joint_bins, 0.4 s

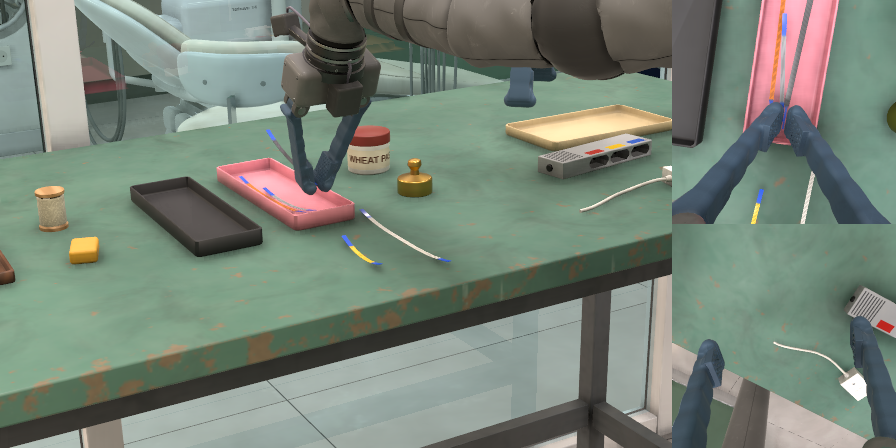R joints 91 40 -85 98 131 -117 92, 543 -188 144, 0 0 -100, 9 -100 0, 124. L joints 76 -5 -64 33 85 -84 21, 759 -43 51, 29 -22 -93, -61 -80 0, 3. Camera 205 1074 429, 40 -85 -33, -91 -42 -4

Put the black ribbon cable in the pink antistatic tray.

128 128 128 128 128 128 128 255 124 126 126 124 122 136 130 13
